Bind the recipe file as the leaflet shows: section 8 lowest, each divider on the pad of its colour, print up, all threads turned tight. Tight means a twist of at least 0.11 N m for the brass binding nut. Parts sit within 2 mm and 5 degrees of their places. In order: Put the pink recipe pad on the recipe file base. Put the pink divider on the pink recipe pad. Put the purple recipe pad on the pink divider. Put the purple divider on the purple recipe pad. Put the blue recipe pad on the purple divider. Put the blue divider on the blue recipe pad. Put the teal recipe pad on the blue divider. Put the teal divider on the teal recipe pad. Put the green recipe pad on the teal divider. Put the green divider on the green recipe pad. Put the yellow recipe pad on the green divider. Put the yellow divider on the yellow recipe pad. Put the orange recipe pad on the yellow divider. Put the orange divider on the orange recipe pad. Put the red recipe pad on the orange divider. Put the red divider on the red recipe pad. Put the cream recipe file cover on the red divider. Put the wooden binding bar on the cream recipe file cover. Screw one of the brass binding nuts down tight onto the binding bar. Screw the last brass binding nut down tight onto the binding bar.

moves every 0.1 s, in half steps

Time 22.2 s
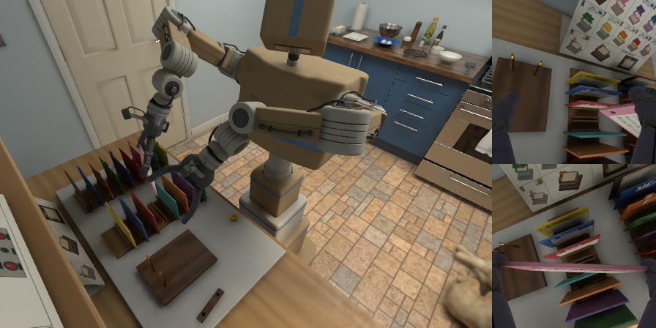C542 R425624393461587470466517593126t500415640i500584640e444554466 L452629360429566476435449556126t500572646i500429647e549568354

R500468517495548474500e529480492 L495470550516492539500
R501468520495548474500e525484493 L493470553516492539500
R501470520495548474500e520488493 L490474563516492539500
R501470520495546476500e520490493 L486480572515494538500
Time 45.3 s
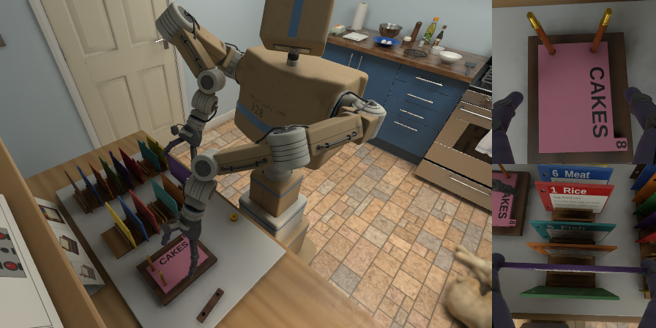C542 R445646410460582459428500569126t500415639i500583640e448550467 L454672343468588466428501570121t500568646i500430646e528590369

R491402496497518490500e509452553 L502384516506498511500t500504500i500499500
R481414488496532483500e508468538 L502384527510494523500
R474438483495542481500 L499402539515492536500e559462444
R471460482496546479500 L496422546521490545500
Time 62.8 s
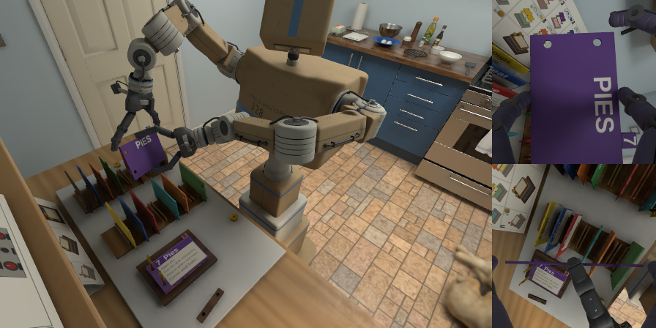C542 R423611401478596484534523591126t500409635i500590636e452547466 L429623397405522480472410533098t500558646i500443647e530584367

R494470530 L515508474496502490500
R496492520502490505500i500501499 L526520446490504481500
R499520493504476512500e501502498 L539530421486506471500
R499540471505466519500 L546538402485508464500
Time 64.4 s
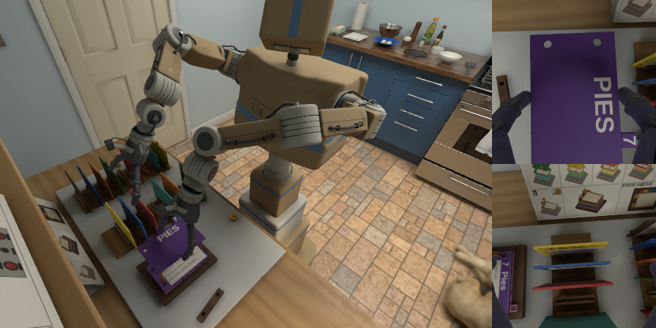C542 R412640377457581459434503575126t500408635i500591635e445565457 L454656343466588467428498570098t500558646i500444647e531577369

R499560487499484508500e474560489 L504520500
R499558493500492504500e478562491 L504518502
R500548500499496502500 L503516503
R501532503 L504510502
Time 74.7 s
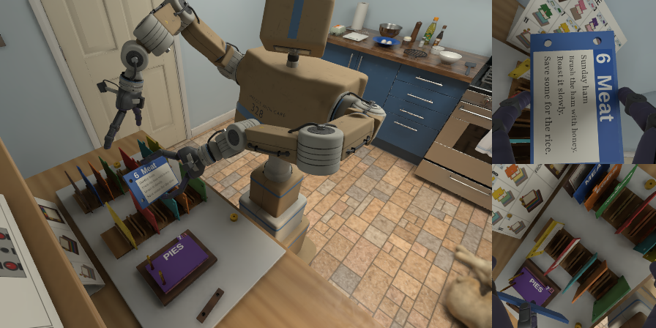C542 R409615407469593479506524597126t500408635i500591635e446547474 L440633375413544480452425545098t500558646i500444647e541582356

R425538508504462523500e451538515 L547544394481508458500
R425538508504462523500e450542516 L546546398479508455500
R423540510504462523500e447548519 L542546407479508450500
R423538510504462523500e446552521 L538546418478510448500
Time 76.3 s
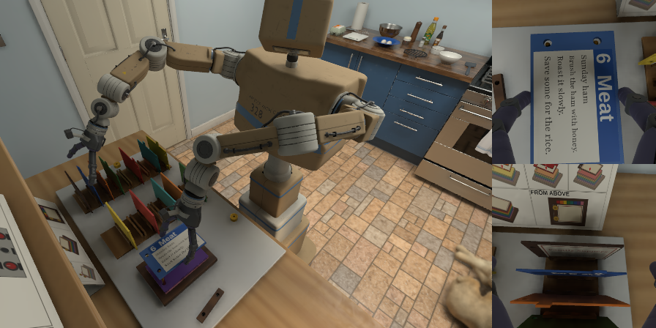C542 R361655409455577454428500570126t500408635i500591635e419582487 L454662343465587465428500570098t500558646i500444647e530581368

hold
hold
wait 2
R504494500 L504498500
hold
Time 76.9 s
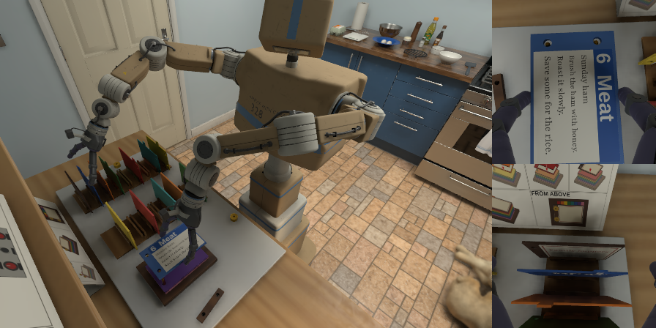C542 R361654409455576454429500570126t500408635i500591635e419582488 L454662343465587465428499570098t500558646i500444647e530581368

R504494500
hold
hold
R504508500 L506498500
R504522500e496530490 L506502500501500498500
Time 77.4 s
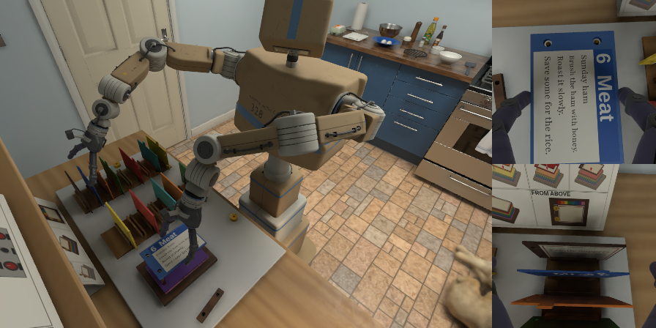C542 R361656409455576454429500570126t500408635i500591635e419582487 L455662343465587465428499570098t500558646i500444647e530581368

R504536502e495538487 L504506500
R501540503e497536490 L504510502
R504534500 L504512502
R504524500 L504510500
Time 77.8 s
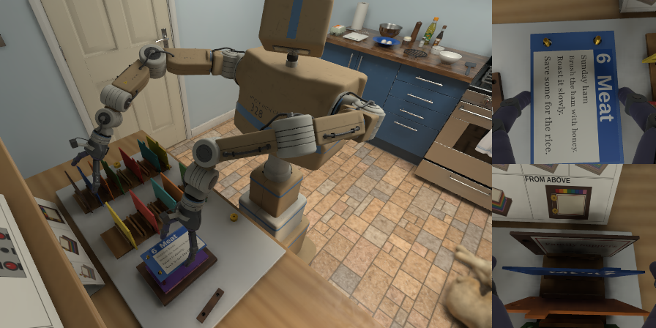C542 R361664409455577454429500570126t500408635i500591635e418589487 L454665343466587465428500570098t500558646i500444647e530583368

R504512500 L506506500
R504502502
hold
L504496502
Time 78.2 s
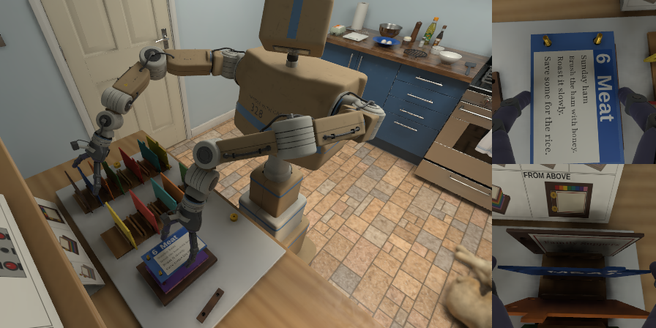C542 R361666408455576454429500570126t500408635i500591635e418590486 L455666343466587465428500570098t500558646i500444647e530583368

Rt500507505i500494504 L504498502
R503496503t500503501i500498501 L504512500
Rt500505503i500493504 L504528500
R503496503t500504503i500496503 L504542500
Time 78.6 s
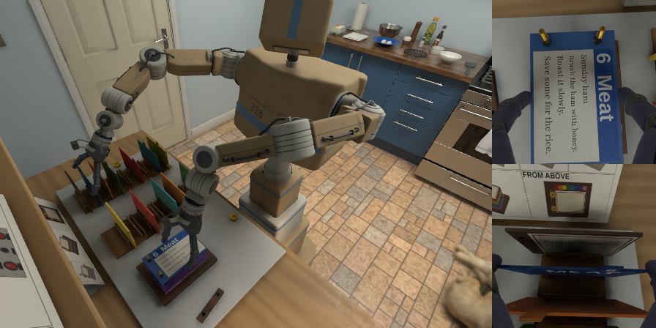C542 R361666409455576454429500570126t500413638i500586638e418590487 L454670343466587465428500570098t500558646i500444647e529585368

Rt500502502i500492506 L504548502e493546501
Rt500499499i500502499 L504542502e496544498
Rt500501500i500497501 L506530500e496532500
Rt500506503i500493503 L504516500e494520504
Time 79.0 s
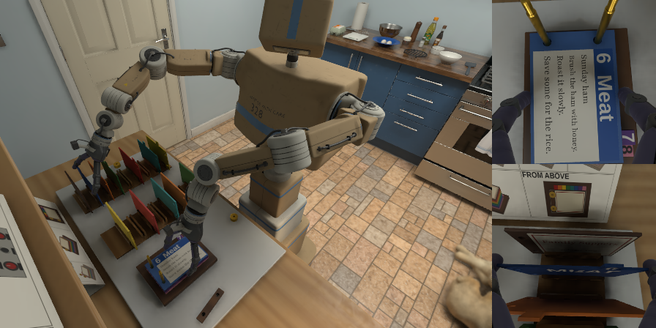C542 R361665409455576454429500570126t500414639i500585639e418590487 L455679343466588465428500570098t500558646i500444647e528593368

Ri500491504 Le494512504
Rt500506503i500491504
Rt500506503i500491504
hold
hold
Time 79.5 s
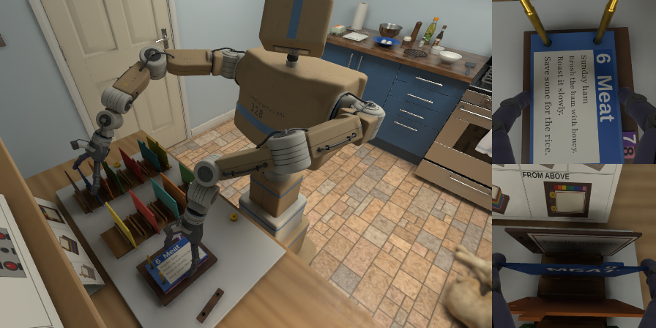C542 R361665409455576454429500570126t500416640i500583640e418590487 L454679343466587465428500570098t500558646i500444647e528594368

R504482502 Lt500497500i500504500
R504464502 L506496500t500501500i500500501
R504452500 Lt500502500i500498500
R504446500 L504492500t500504500i500496500
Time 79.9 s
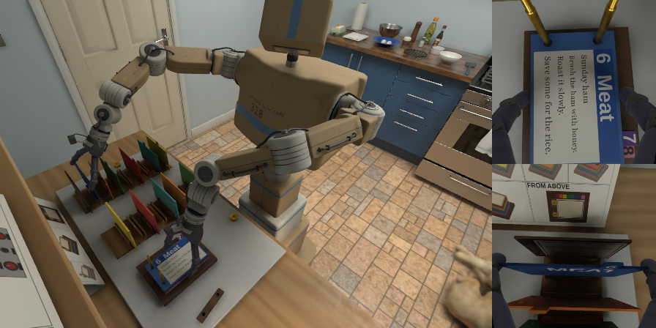C542 R361659409455576454429500570126t500416640i500583640e418587488 L455679343466587465428500570102t500560646i500442647e528593367

R504430502 L504474502t500510500i500490500
R504412502 L504450502t500510500i500488500
R504396500 L506418502499500502500t500508500
R509390499501502498500 L503392508502500505500t500503500
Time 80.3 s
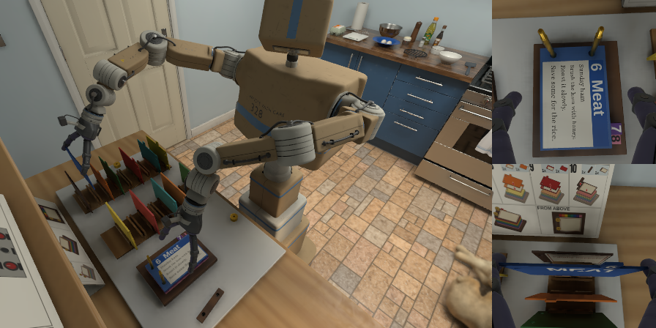C542 R361640409455576454429500570126t500416640i500583640e420578489 L454666343465587465428499570125t500571646i500430647e530587367

R530396495500512494500 L502384522510496519500
R558408491500526485500 L498386536515492532500
R585438487498538478500 L498402547519492542500
R601462485496546472500 L494414556523490548500
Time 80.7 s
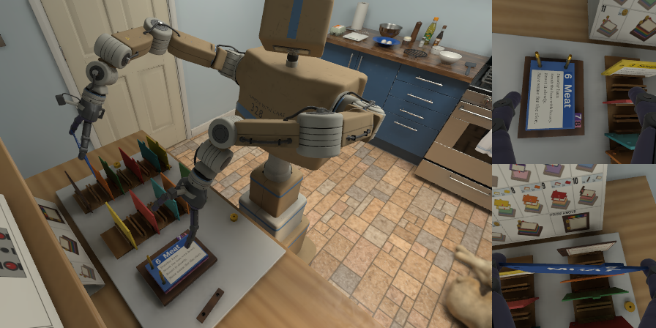C542 R373624407456581461445510583126t500416640i500583640e425567485 L453644352446579472428474565126t500572646i500429647e540574359

R606476483495552470500 L492424562526490552500
R606478483497552471500e546470439 L490428561525490551500
R606478483497550471500e557462439 L491432565525490551500
R606480485497550471500e562462443 L488438573524490553500
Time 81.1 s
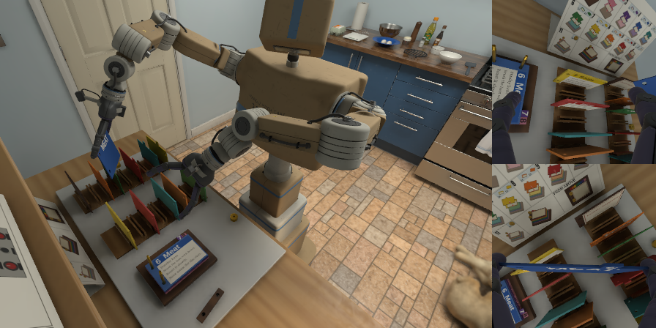C542 R395620404462588473482521596126t500416640i500583640e434559476 L449628365421558479441438551126t500572646i500429647e549574352

R607480485497550471500e566466445 L481450589523490550500
R605480486497550471500e566470449 L475464604522492548500
R596480487496548472500e563478457 L470484615518492540500
R586482490495542474500e554484464 L467498618514494534500
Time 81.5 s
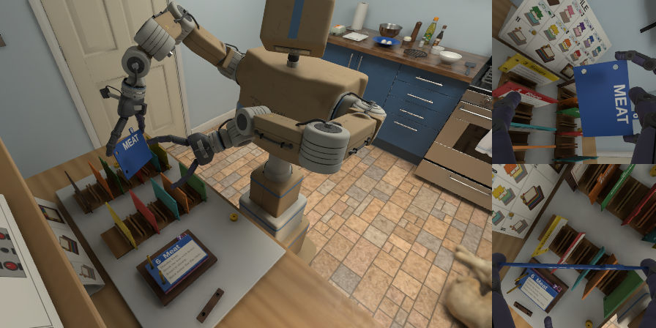C542 R417615401472594482521524595126t500416640i500583640e447551467 L443622387408533480461416538126t500572646i500429647e542580355

R563488493497530481500t500504502i500490504e538490475 L462500594508496523500
R543492496499520487500e526494483 L459496563505496513500
R522496498e515500489 L462496530501498507500
R508498501499502497500 L467500508
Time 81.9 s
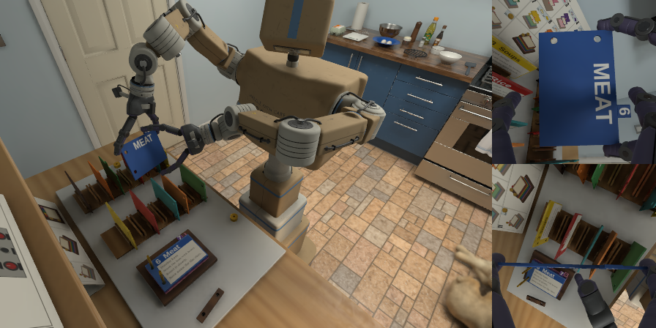C542 R424614400478596484534523591126t500415639i500582640e453549464 L434622398406526479468412534126t500572646i500429647e531585365

L471502497
L476502495
L488500497
hold
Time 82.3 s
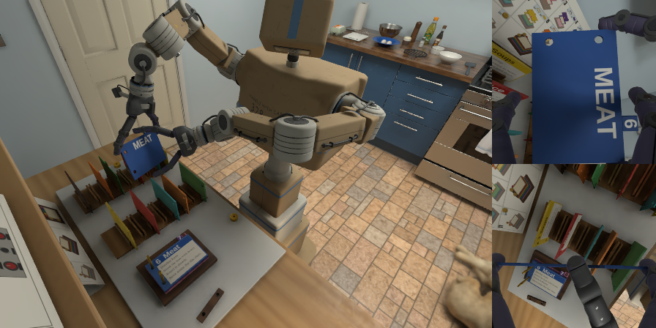C542 R424614400478596484535523591126t500415639i500582640e452549465 L429623397406526479468412534126t500572646i500429647e530584368

L504496502
hold
hold
R504498502
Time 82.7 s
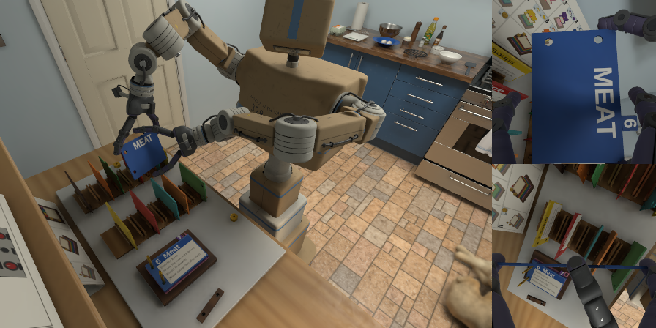C542 R424614400478596484535523591126t500415639i500582640e452549465 L429623397406526479468412534126t500572646i500429647e530584368

hold
R503498503
hold
R503498503
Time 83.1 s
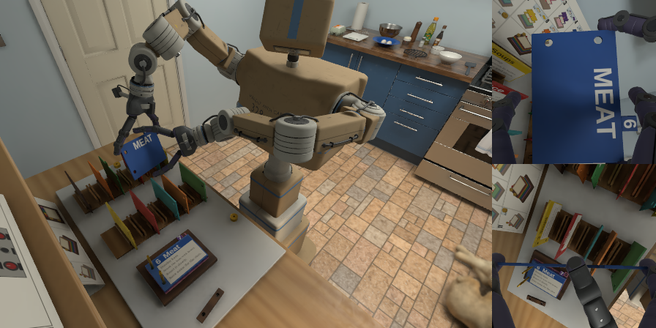C542 R424614400478596484534523591126t500415639i500582640e452549465 L429623397406526479468412534126t500572646i500429647e530584367

hold
hold
L502496501501500503500t500487500i500511500
hold
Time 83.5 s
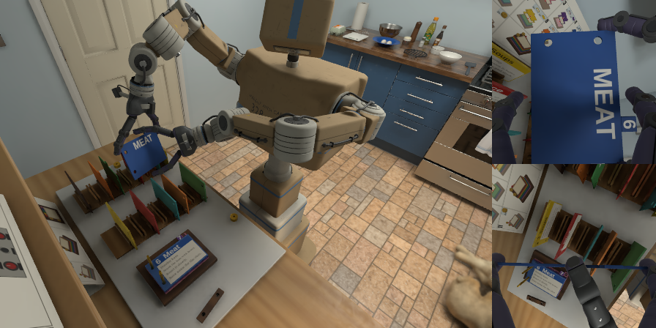C542 R424614400478596484534523591126t500415639i500582640e452549465 L429623397405525479469411534112t500564647i500436648e530584367

R504498502 L503496499499498502500t500490499i500510499
Lt500502500i500501500
Lt500499501i500505501
Lt500496501i500507501
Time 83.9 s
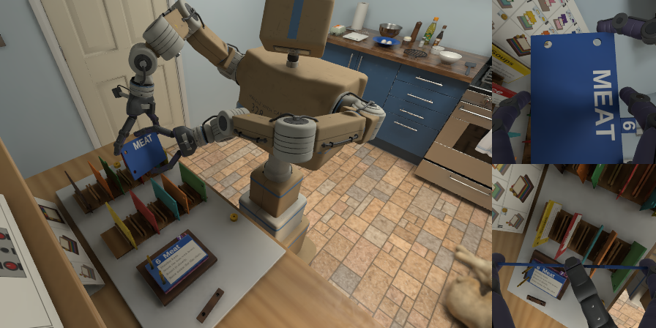C542 R424615400478596484535523591126t500415639i500582640e452549465 L429623396405524478469411534101t500560647i500442648e530584368

Rt500506503i500493504
Lt500495500i500507500
Lt500495500i500507500
Lt500494500i500508500
Li500509500
Li500509501
Li500507501
Lt500497501i500505501
Rt500504502i500493503 Lt500496501i500507501
Rt500501501i500498501 Lt500495501i500509501
R503496503t500499499i500501499
Rt500497498i500503498 Lt500494500i500510500
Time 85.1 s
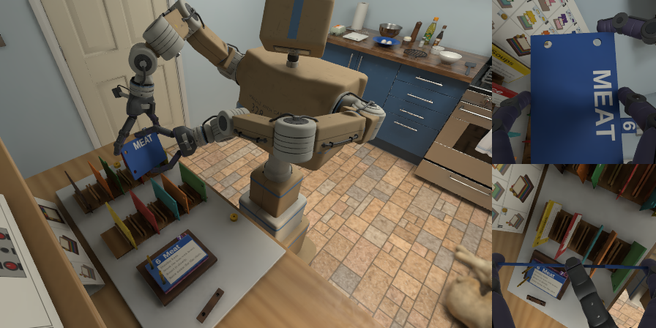C542 R424614400478596484534523591126t500415639i500584640e452549465 L429623397405524478469411534098t500558646i500444647e529584368

R503494503t500495496i500505496
Rt500494496i500506496 Li500509501
R500492504t500496497
R496478509
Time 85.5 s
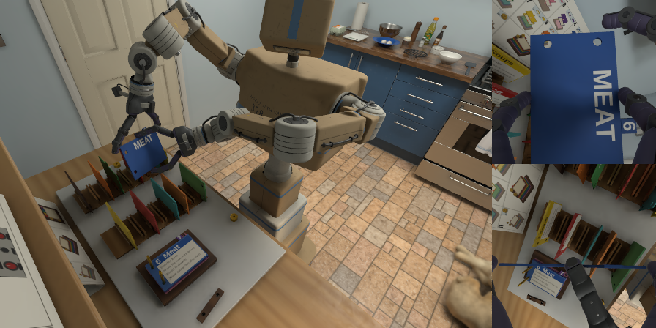C542 R424614400478596484535523591126t500409635i500590636e452549465 L429623397405524478469411534098t500558646i500443647e530584368

R493462517e518482503 L505498498
R494464526e512480513 L513504484498502495500
R494478530501498503500e498486521 L521514463495504487500
R507506520501488507500 L531526435490506477500
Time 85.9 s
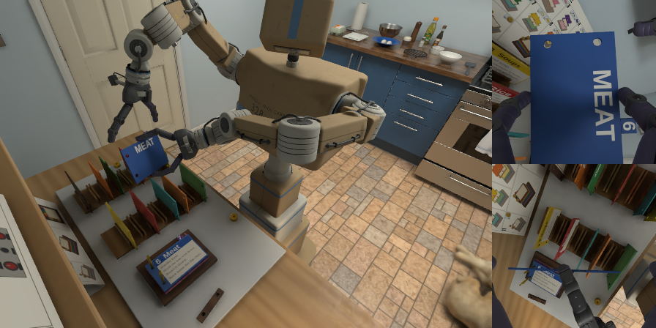C542 R421608405477596484534523591126t500408634i500591636e454545469 L431625393406528479466413536098t500558646i500443647e532583365

R520530504504476512500 L541534411486506466500
R525544493505462519500 L547540396484508461500
R523546486505454524500 L550542393484508461500
R521546485505452526500 L549544395484508459500
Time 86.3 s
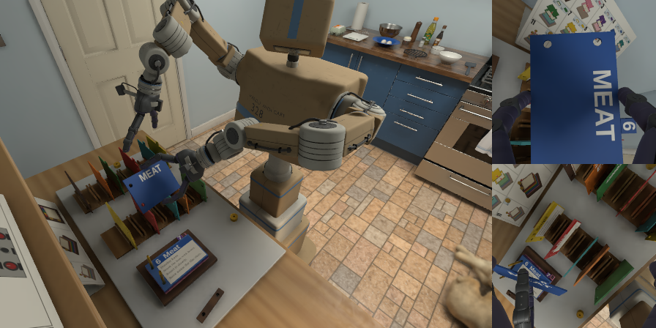C542 R425616404469593480507523597126t500408634i500591635e451545472 L440634372415549480448429547098t500558646i500443647e543579355

R521548487505450526500 L549546397482510454500e528480485
R518548488505450526500 L543546405481510451500e507478503
R518548488505450526500 L537546416478510448500
R516546487505450526500 L527544438478510448500
